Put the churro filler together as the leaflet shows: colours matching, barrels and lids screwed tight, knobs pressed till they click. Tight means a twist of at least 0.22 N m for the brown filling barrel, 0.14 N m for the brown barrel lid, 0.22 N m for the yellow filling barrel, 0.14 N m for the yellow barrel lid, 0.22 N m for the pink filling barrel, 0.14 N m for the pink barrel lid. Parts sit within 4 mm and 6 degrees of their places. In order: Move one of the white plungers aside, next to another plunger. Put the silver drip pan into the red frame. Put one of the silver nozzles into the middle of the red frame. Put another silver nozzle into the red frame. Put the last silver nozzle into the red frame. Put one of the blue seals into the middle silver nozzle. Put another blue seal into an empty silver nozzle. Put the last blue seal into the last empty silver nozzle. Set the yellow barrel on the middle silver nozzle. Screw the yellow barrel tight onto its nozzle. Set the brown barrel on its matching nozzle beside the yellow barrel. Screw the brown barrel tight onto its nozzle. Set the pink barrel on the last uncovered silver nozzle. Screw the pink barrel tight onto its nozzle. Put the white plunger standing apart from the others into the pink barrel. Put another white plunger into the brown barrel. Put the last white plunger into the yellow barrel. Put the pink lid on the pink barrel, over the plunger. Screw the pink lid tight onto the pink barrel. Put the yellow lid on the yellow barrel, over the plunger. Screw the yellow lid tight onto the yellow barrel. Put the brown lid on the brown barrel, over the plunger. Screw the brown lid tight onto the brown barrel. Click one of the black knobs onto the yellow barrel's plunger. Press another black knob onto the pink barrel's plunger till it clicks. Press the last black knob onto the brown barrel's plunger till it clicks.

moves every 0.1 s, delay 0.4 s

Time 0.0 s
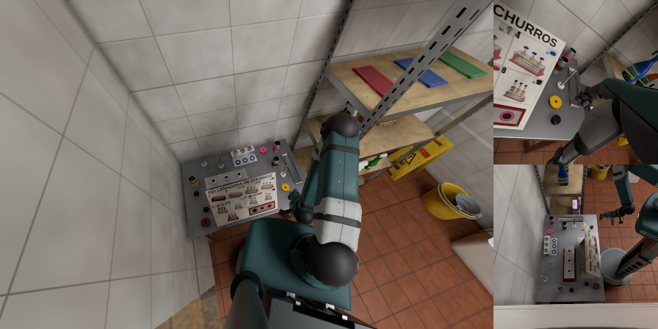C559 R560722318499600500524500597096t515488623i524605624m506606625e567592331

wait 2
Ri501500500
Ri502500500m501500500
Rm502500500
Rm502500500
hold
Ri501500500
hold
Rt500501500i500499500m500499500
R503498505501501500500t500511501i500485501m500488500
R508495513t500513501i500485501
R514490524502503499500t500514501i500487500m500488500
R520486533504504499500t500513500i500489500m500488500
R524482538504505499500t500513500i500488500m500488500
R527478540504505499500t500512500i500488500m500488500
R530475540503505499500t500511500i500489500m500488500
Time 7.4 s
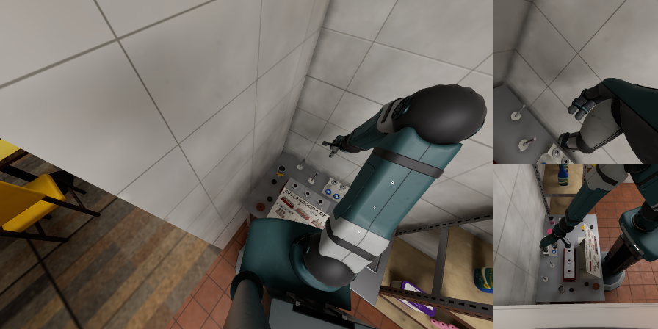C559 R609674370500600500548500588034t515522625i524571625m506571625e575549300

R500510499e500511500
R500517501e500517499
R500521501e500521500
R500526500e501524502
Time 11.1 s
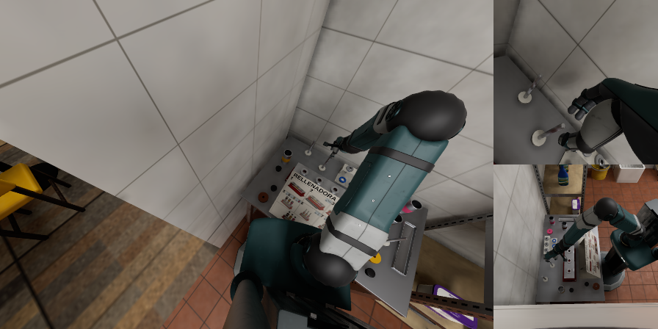C559 R615683375500600500550501587034t515522625i524571625m506571625e579556305

hold
hold
hold
R501507500
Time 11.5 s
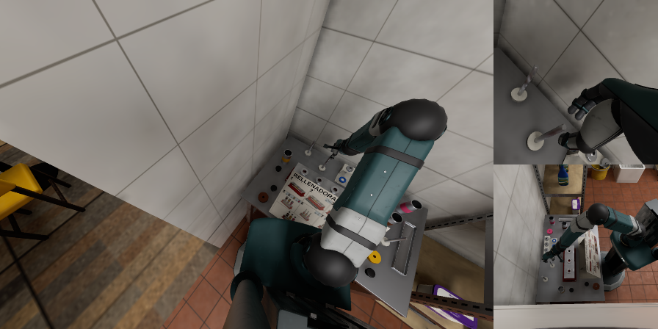C559 R620692378500600500552500586034t515522625i524571625m506571625e584565311

R501515500
R501521500
R500522500
R500523500
R500523500
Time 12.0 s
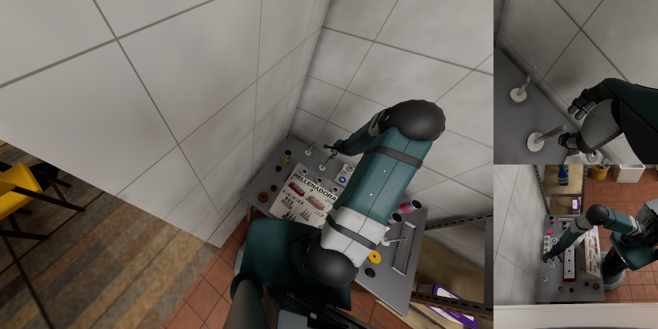C559 R620692378500600500552500586034t515522625i524571625m506571625e584565311

R500521499
R500517499
R500510500
hold
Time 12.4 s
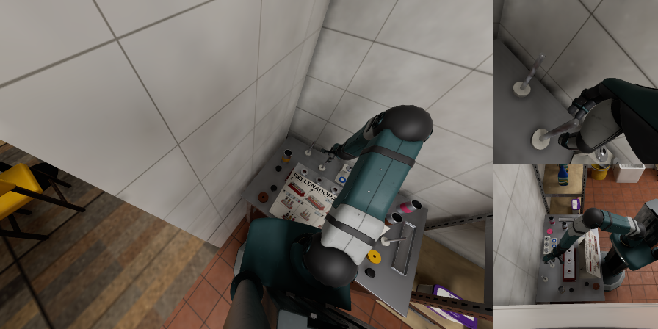C559 R620703378500600500552500586034t515522625i524571625m506571625e587574316

hold
hold
Rt500508500i500495500m500496500
hold
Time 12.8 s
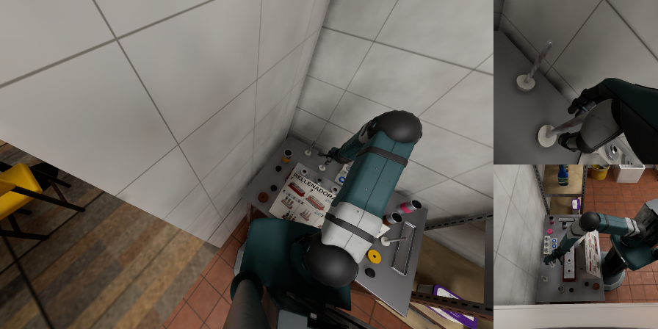C559 R620709378500600500552500586034t515522625i524571625m506571625e588578317

Rt500507500i500494500m500496501
Rt500506500i500494500m500496501
Rt500505500i500494500m500495500
Rt500505500i500494500m500494500
Rt500506500i500494500m500494500
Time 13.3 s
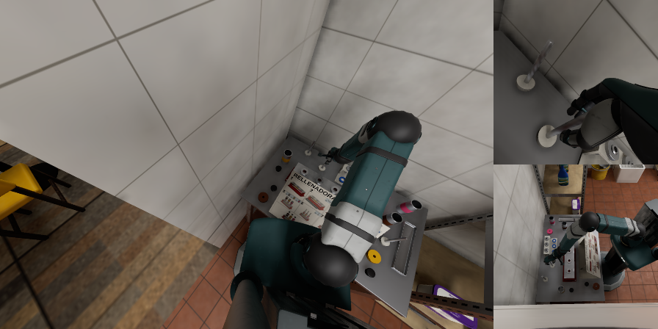C559 R620709378500600500552500586024t515529625i524567626m506568625e588577317

Rt500506500i500494500m500494500
Rt500506500i500494500m500494500
Rt500501499i499493499m500494499
Rt501506498i499497499m500497499
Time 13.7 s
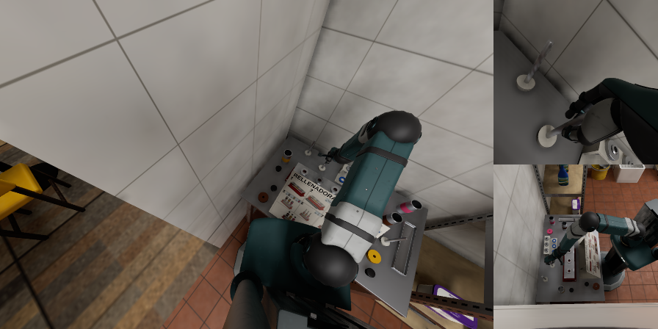C559 R620709378500600500552500586010t515535625i524559626m506561626e588577317

Rt501511496i499497498m500497497
Rt501514495m500497497
Rt501512496i499496498
R500495500t501510497m500494498
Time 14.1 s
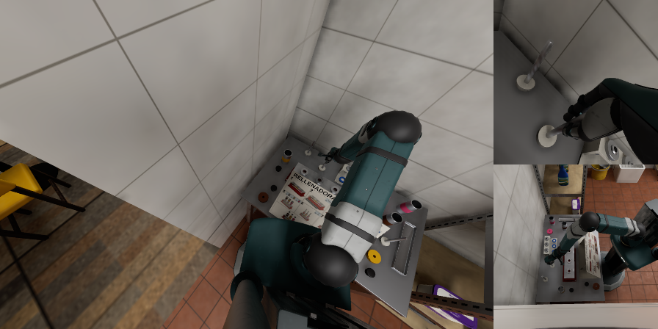C559 R620709378500600500552500586004t515536625i524554626m506557626e588577317

R500488500
R497480504500499500500
R493475512500497500500
R487479520500496500500
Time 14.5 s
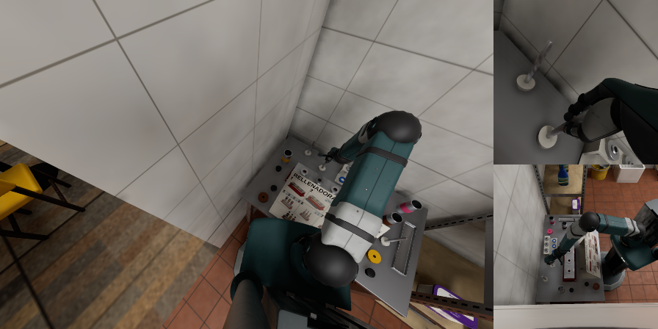C559 R620708378500600500552500586003t515539624i524555625m506559625e588577317

R483490527500495500500
R484502525500495500500
R489510517500496500500
R494511509
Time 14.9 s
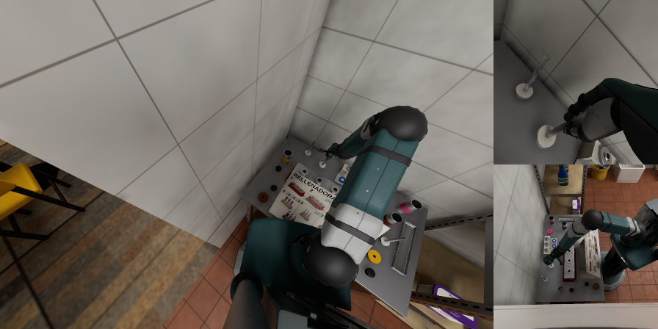C559 R617699383500600500549500587003t515539624i524555625m506558626e584572316

hold
hold
hold
R499507498502499498500
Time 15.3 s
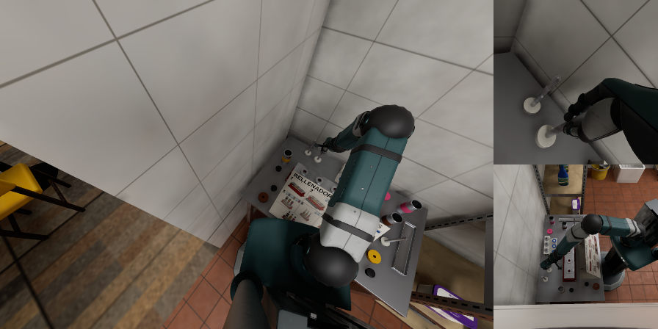C559 R613702390500600500544500590003t515539624i524555625m507558626e582576319

R498515497503498497500
R498517498503498498500
R499512499
R500507499
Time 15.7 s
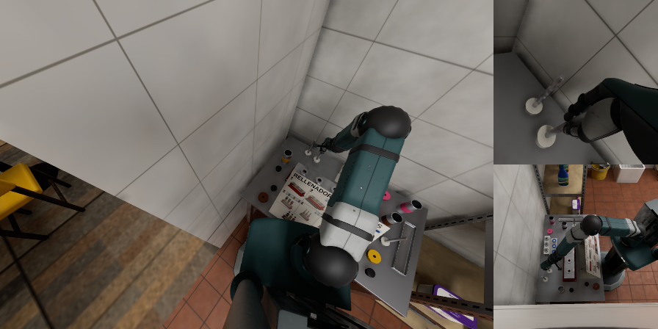C559 R612702390500600500544499590003t515539624i524555625m507558626e582576320

R500502500500500500500
R500500500
hold
Rt500507498i499497499m500495498
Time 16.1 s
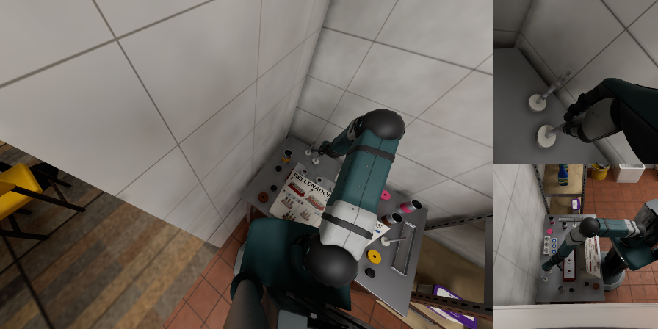C559 R612709389503600504542495591003t515539624i524555625m507558626e583580321

Rt500502499i500499499m500498499
Rt500499500i500501500m500501500
Rt500497500i500503500m500503500
Rt500495500i500505500m500505500
Rt500483499i500515500m500516499
Rt500486500i499515500m500513499
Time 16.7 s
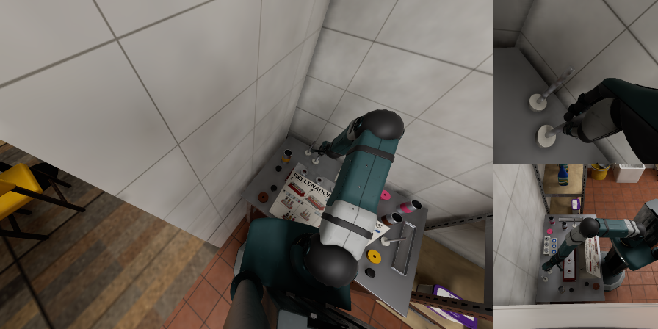C559 R612709390503600503542496591005t515538625i525555625m507559626e583580322

Ri499510500m500507500
Rt500497500
Rm500498500
Rm500499500
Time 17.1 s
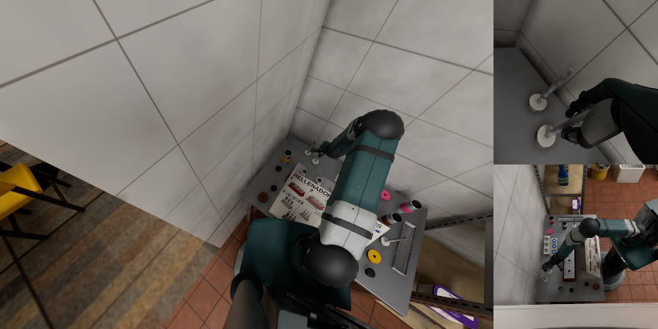C559 R612709390503600503542496591025t515528624i525565625m507569625e583580322

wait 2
R500490500t500510500i500490500m500495500
R500479500
R500468500t500505500i500495500m500494500
R501463499t500503500i500497500m500494500
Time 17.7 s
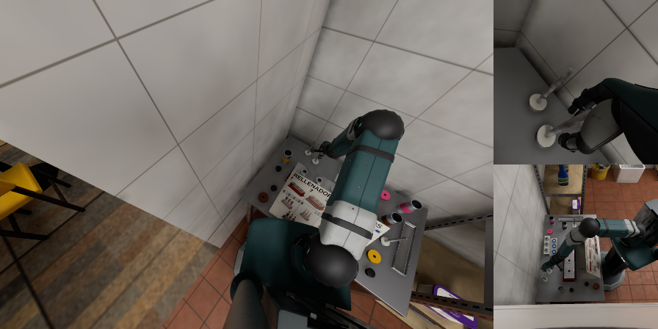C559 R612709390503600503542496591035t515522624i524571625m507572625e583580321

R503459496500501500500t500499500i500501500m500497500
R507458491499503501500t500505499i500497500m500498499
R517470477498508504500t500501500i500499500m500499500
R527484464497513506500t501507498i499496499m500496499
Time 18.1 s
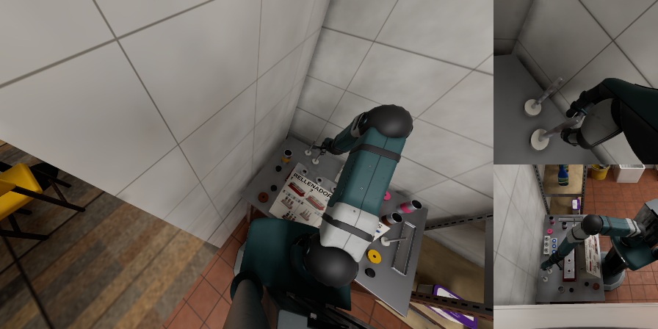C559 R612699390503600504542495590020t515530624i524563625m507566626e581575319

R533495456497515506500t501513496i499493498m499492498
R535498455497516506500t500499500i500501500m500499500
R535500454497517507500i501503501m500502501
R535500453498517507500
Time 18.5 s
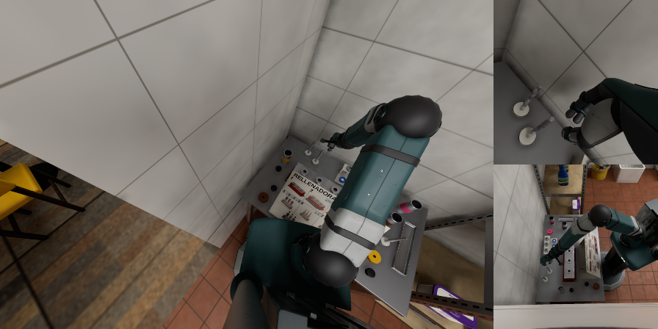C559 R618685381499600502552499586013t515533624i524561625m507562625e581561309

R536501453498517506500
R536500453498518506500t500499501
R536500453498518507500
R535500452498518506500
